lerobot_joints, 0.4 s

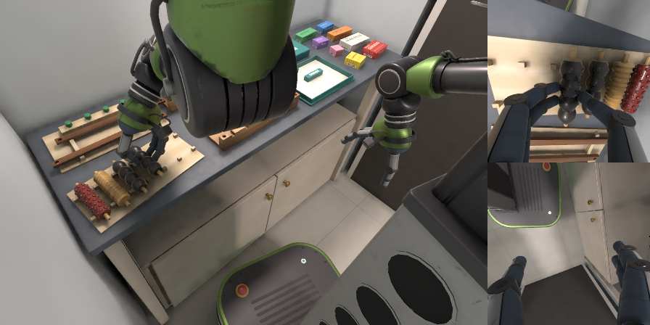R joints -6 -31 92 0 -89 0, 176 -211 804, 21 2 -98, 97 10 21, 126, tips 0 -75 146, 12 74 147, -12 74 147. L joints -1 -4 75 -44 -95 -60, 366 313 846, -6 15 -99, -40 90 16, 25, tips 0 21 145, 12 -21 147, -12 -21 147. Torso joints 835. Base. Camera -121 314 1350, 57 -31 -76, -43 -90 5
{"right_j1.pos": -5.5, "right_j2.pos": -31.3, "right_j3.pos": 92.1, "right_j4.pos": 0.0, "right_j5.pos": -88.6, "right_j6.pos": -0.3, "right_grip.pos": 100, "right_thumb_x.pos": 0.0, "right_thumb_y.pos": -74.9, "right_thumb_z.pos": 145.6, "right_index_x.pos": 11.5, "right_index_y.pos": 73.7, "right_index_z.pos": 146.7, "right_middle_x.pos": -11.5, "right_middle_y.pos": 73.7, "right_middle_z.pos": 146.7, "left_j1.pos": -0.8, "left_j2.pos": -3.6, "left_j3.pos": 74.9, "left_j4.pos": -43.8, "left_j5.pos": -94.7, "left_j6.pos": -59.7, "left_grip.pos": 20, "left_thumb_x.pos": 0.0, "left_thumb_y.pos": 21.5, "left_thumb_z.pos": 144.9, "left_index_x.pos": 11.5, "left_index_y.pos": -20.6, "left_index_z.pos": 146.6, "left_middle_x.pos": -11.5, "left_middle_y.pos": -20.5, "left_middle_z.pos": 146.6, "t1.pos": 835.3, "forward.pos": 0.0, "left.pos": 0.0, "turn_left.pos": 0.0}

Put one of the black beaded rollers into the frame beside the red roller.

{"right_j1.pos": -5.5, "right_j2.pos": -31.3, "right_j3.pos": 92.1, "right_j4.pos": 0.0, "right_j5.pos": -88.7, "right_j6.pos": -0.4, "right_grip.pos": 100, "right_thumb_x.pos": 0.0, "right_thumb_y.pos": -74.8, "right_thumb_z.pos": 145.6, "right_index_x.pos": 11.5, "right_index_y.pos": 73.6, "right_index_z.pos": 146.8, "right_middle_x.pos": -11.5, "right_middle_y.pos": 73.6, "right_middle_z.pos": 146.8, "left_j1.pos": -9.6, "left_j2.pos": -3.8, "left_j3.pos": 85.3, "left_j4.pos": -38.6, "left_j5.pos": -105.7, "left_j6.pos": -60.5, "left_grip.pos": 8, "left_thumb_x.pos": 0.0, "left_thumb_y.pos": 12.2, "left_thumb_z.pos": 142.2, "left_index_x.pos": 11.5, "left_index_y.pos": -12.2, "left_index_z.pos": 144.0, "left_middle_x.pos": -11.5, "left_middle_y.pos": -12.1, "left_middle_z.pos": 144.0, "t1.pos": 835.3, "forward.pos": 0.1, "left.pos": 0.1, "turn_left.pos": 0.0}
